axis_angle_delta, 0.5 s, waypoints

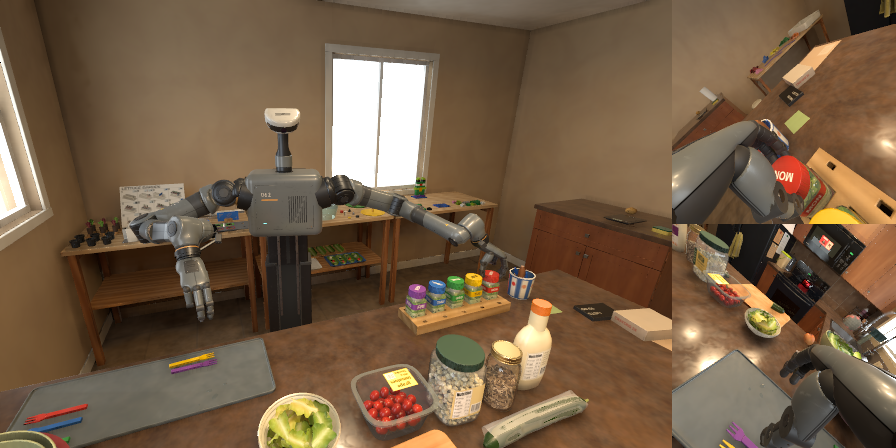R 521 -216 204, 1 1 -100, 94 35 1, 70, tips 17 3 124, 27 90 125, 6 90 125, -13 40 67. L 286 782 129, 1 -1 -100, -4 -100 1, 48, tips 17 -12 124, 26 -76 125, 6 -78 125, -13 -41 58. Base. Camera 1322 38 701, -94 12 -32, 13 99 1

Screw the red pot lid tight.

right position: 0.0 0.0 0.0; gripper: 7.0; thumb: 0.0 0.0 0.0; index: 0.0 0.0 0.0; middle: 0.0 0.0 0.0; ring: 0.0 0.0 0.0
left position: 0.0 -0.1 0.0; rotation: 0.01 -0.01 -1.00 54.5; gripper: 3.3; thumb: 0.1 -2.2 -0.3; index: -0.1 1.1 -0.2; middle: 0.0 1.1 -0.3; ring: 0.0 -0.1 -0.2
base: 0.0 0.0 0.0
